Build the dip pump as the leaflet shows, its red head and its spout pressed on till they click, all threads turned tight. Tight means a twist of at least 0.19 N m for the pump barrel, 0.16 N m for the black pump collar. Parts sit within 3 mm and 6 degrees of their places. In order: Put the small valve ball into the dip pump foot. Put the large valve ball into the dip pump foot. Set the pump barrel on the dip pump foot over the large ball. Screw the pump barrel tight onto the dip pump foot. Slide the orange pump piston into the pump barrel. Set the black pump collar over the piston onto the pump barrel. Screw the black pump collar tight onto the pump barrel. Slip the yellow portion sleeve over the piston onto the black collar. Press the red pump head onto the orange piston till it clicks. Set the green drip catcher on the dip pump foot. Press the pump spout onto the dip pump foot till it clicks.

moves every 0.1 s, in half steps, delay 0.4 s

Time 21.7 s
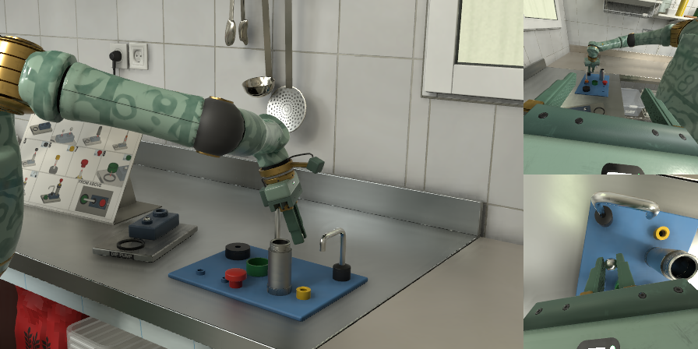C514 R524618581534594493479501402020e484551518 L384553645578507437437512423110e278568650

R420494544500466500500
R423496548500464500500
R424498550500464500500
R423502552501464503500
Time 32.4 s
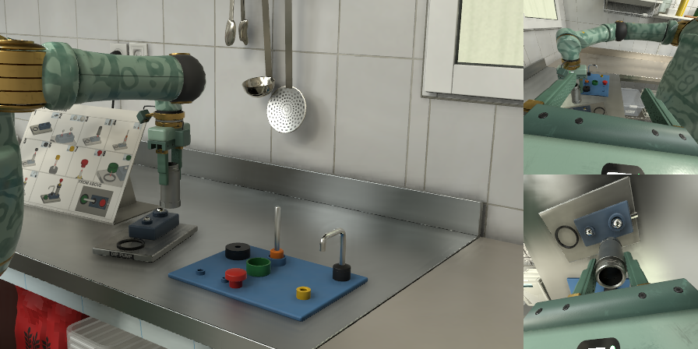C514 R454605642501600500540500591043e466538569 L384553645578507437437512423110e278567650

hold
hold
hold
R501506503
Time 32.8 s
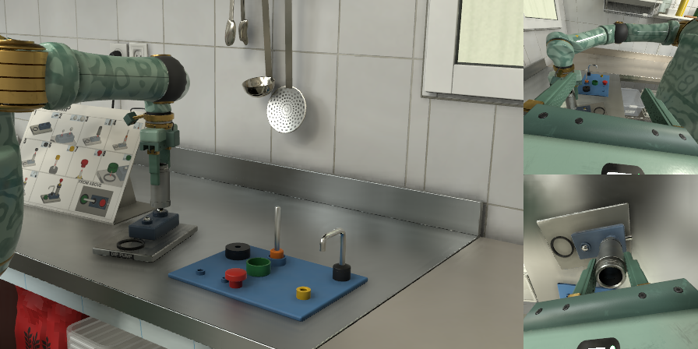C514 R449607649501600500532500595043e457539578 L384553645578507437437512423110e278567650

R500516504
R499518502
R500516500502504501500
R501508498502522501500
R503502499500544500500
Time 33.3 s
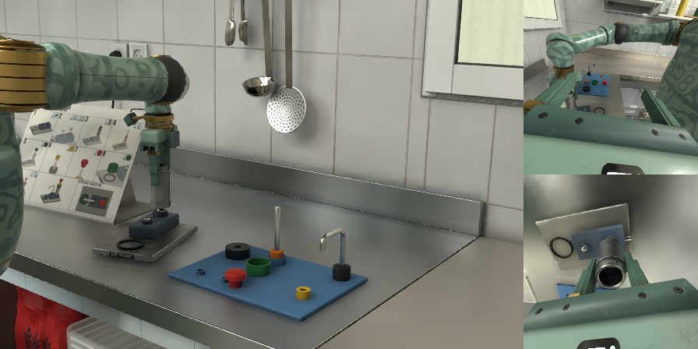C514 R449608649501600500532500595043e456540579 L384553645578507437437512423110e278567650

R503502499498570499500
R503502499498592499500
R503502499498602499500
R504502500497604501500
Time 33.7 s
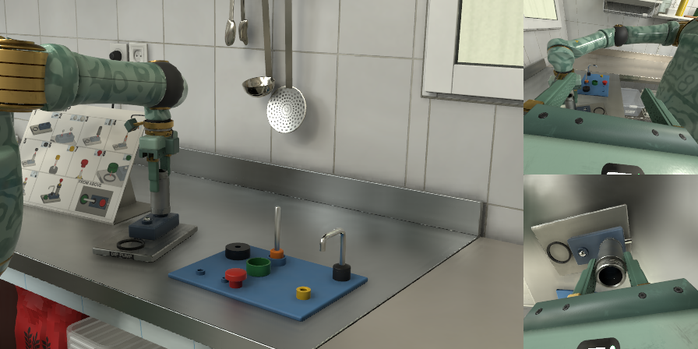C514 R449611649501600501538499592043e456542579 L384553645578507437437512423110e278567650

R504502502497604501500e494522499
R504502502497604501500
R504502502499604502500
R504502502500604500500
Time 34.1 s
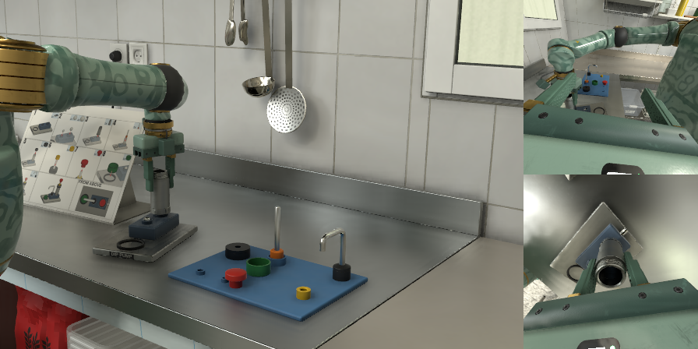C514 R449611649501600501590499544043e456544578 L384553645578507437437512423110e278568650

R504502502500604500500
R504502502500604500500
R504502502500604500500
R504500502500604500500
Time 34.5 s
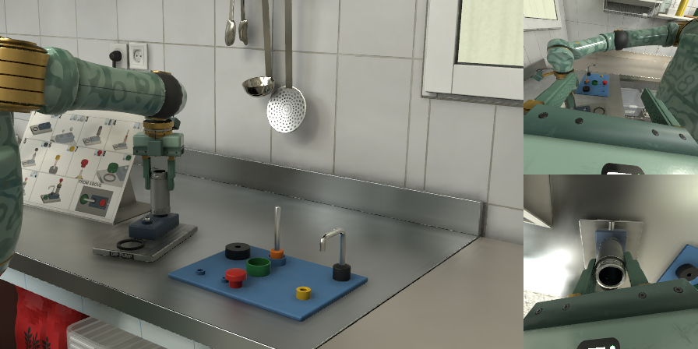C514 R449612649501600500598499479043e455547578 L384553645578507437437512423110e278568650

R506500502500604500500
R506500502500604500500
R506500502500604500500
R506500502500604500500
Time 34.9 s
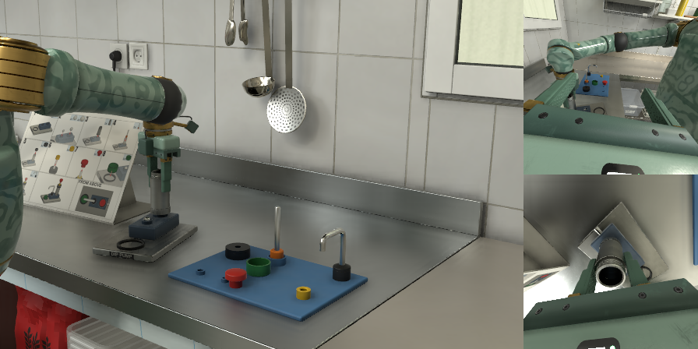C514 R448612649501600500547500412043e455550578 L384553645578507437437512423110e278568650

R504500502500602500500e499500502
R504500502500604500500
R504500502499604502500e499496502
R504500500499600502500
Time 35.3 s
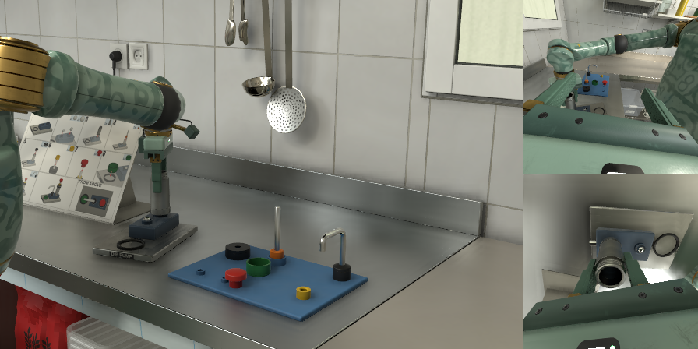C514 R448612649501600500482501402043e454552577 L384553645578507437437512423110e278568650

R504500500499582502500
R504500500499560502500
R504500502499534502500
hold
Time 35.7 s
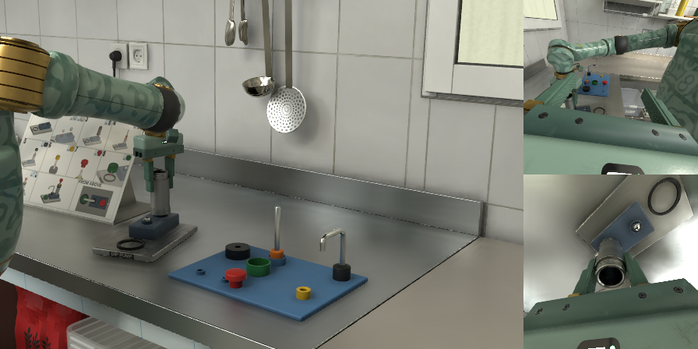C514 R448612649501600501419501442043e454553577 L384553645578507437437512423110e278567650

hold
hold
R502498501500500500500
hold
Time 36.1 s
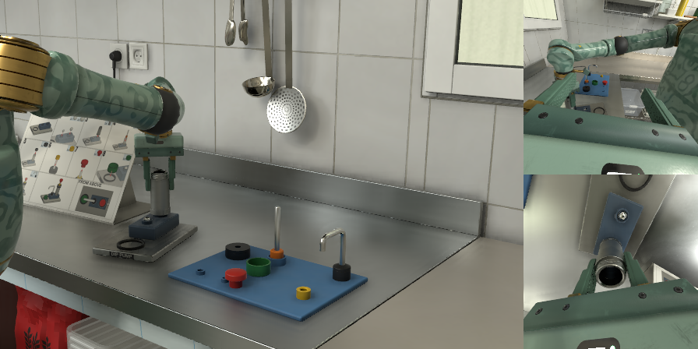C514 R449612649501600501401501484043e454554577 L384553645578507437437512423110e278567650

hold
hold
R500498500
hold
hold
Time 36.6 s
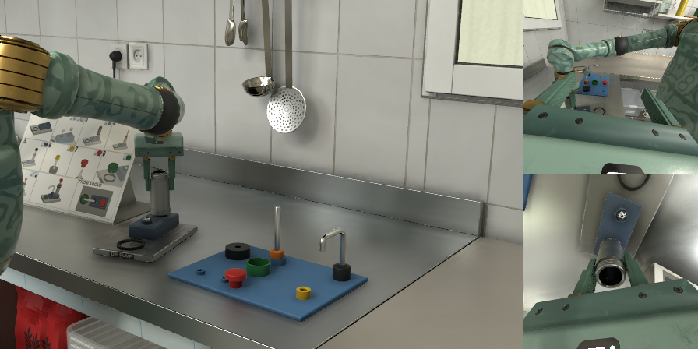C514 R448612649501600501401501484043e454554577 L384553645578507437437512423110e278567650

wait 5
R502498501499478502511
R504502502499454502500
R504502500500428500500
R501502498500408500500
R499500497500400500500
R499498497500398500500
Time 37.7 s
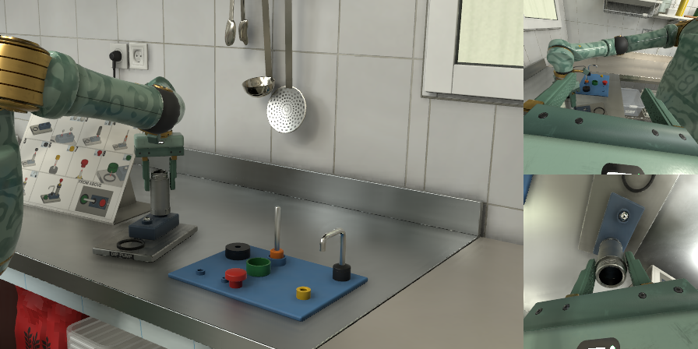C514 R449612649501600501404501474055e454553577 L384553645578507437437512423110e278567650

R499500497500398500500
R498500499500398500500
R499500497500398500500
R501498498500398500500
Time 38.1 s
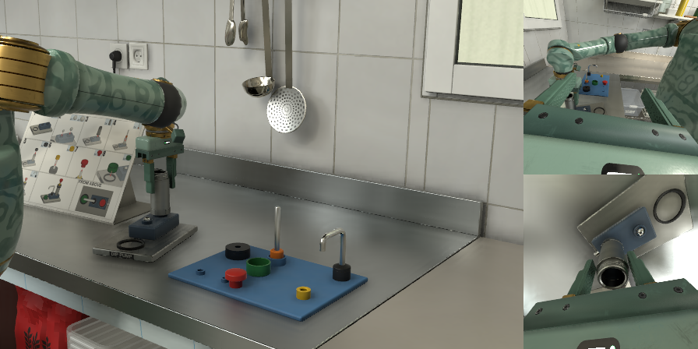C514 R449612649501600501442501419054e454551578 L384553645578507437437512423110e278567650

R501498498500398500500
R498500499501398503500
R498500499501398503500
R501498498500396500500
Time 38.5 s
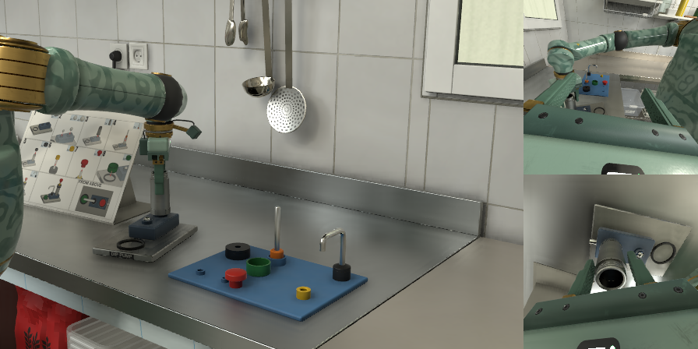C514 R449612649501600500515500401054e455548578 L384553645578507437437512423110e278567650

R499498497500396500500
R498498499502398501500e502498501
R498500499502398501500
R501500498500398500500
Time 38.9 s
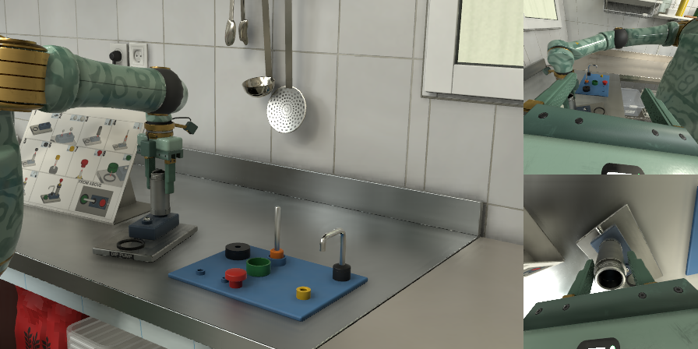C514 R449612649500600500579500439054e455545578 L384553645578507437437512423110e278567650

R501498498500398500500
R498500499500398500500
R498500499501398503500
R498498499501398503500
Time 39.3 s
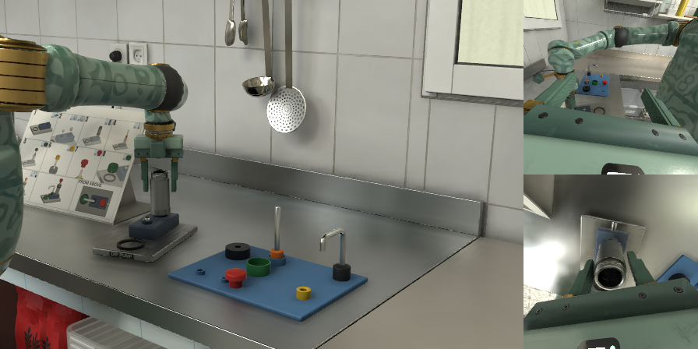C514 R449612649501600500599499512054e456544579 L384553645578507437437512423110e278567650

R501498498500398500500
R501500498500398500500
R498500499500398500500
R498498499502398501500
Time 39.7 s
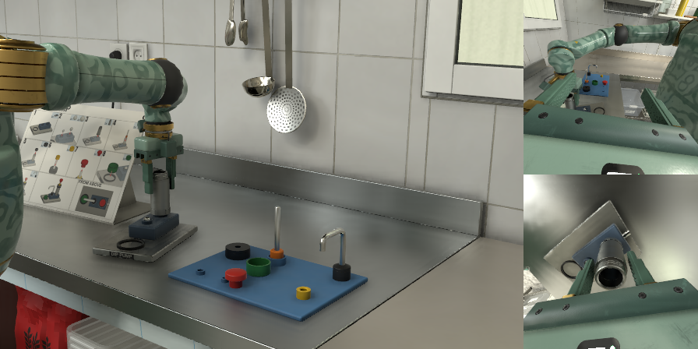C514 R449612649500600500563499578054e455541579 L384553645578507437437512423110e278567650

R499498497501396503500
R501500498499400502500
R500500500500420500500
R498498499500442500500
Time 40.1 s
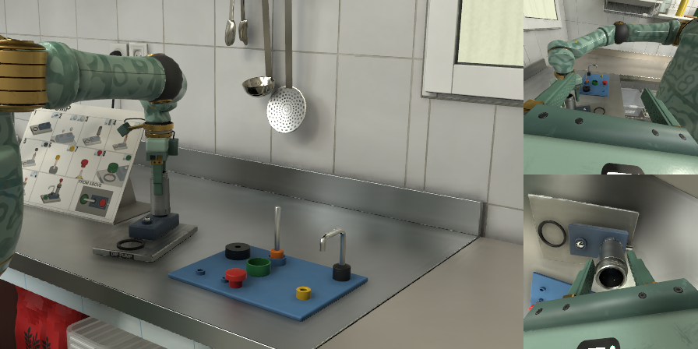C514 R449612649501600500491500600054e455539580 L384553645578507437437512423110e278567650

R501498498500468500500
hold
hold
hold
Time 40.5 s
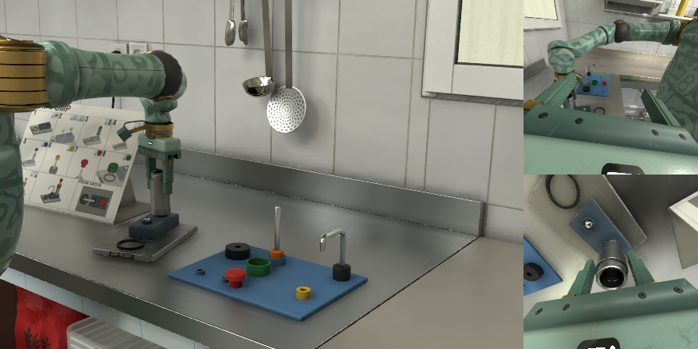C514 R449612649501600500432500573054e455538580 L384553645578507437437512423110e278567650

R498500499500522500484
R498500499500546500500
R500500500500572500500
R503500499499592497500e502512496
R503500497499602497500
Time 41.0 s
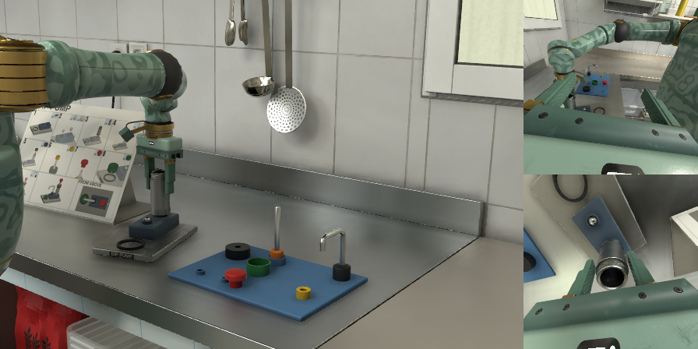C514 R449612649501600500425500566054e455538580 L384553645578507437437512423110e278567650

R503500497498604499494
R502500496498602499500
R502498496498602499500
R502498496498604499500
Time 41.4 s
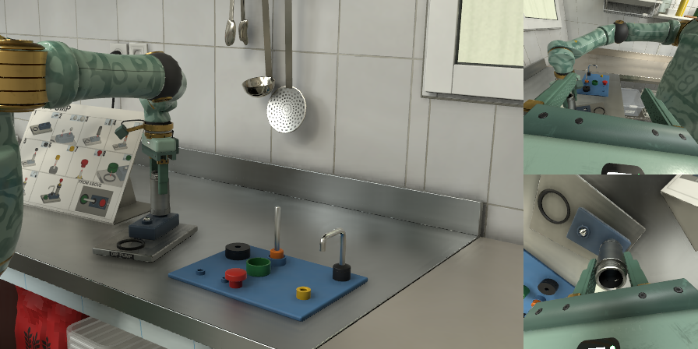C514 R448612649500600501466500594044e455539580 L384553645578507437437512423110e278568650

R502498496498604499500
R502498494498602499500
R502498494497602501500
R502498494497604501500
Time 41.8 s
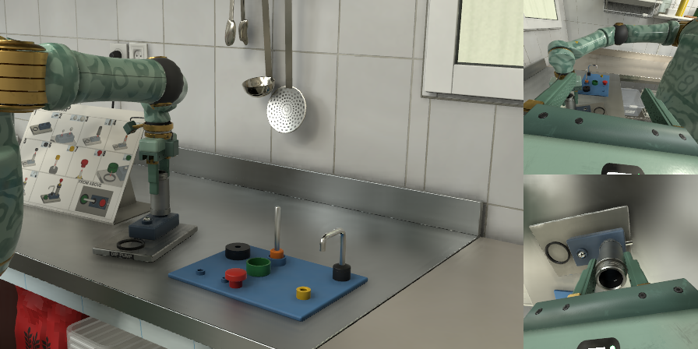C514 R448613650501600501542499591043e456541579 L384553646578507437437512423110e278568650

R501498494497604501500
R501498494497602501500
R500498496497602501500e496516498
R500498496497602501500
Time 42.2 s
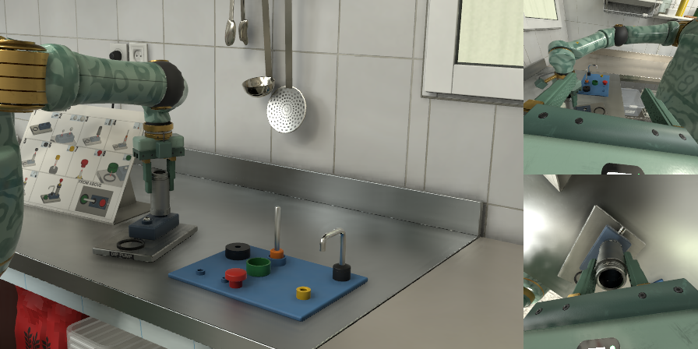C514 R449613650501600501593499536043e456542579 L384553646578507437437512423110e278568650

R500498496499604502500
R500498496499604502500
R500498496499602502500
R499498497500602500500
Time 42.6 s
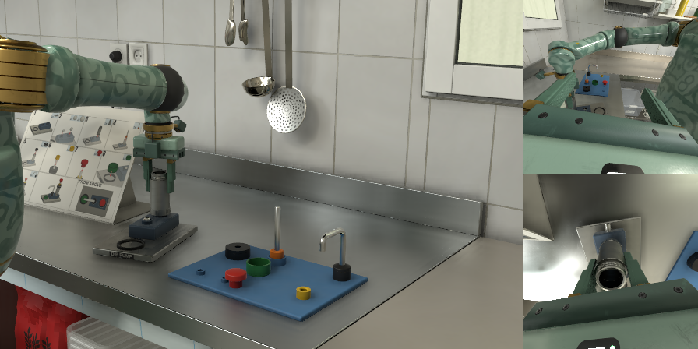C514 R449613650501600501592499461043e456545578 L384553646578507437437512423110e278568650

R499498497500602500500
R499496497499602502500
R499496497499602502500
R498496499500604500500
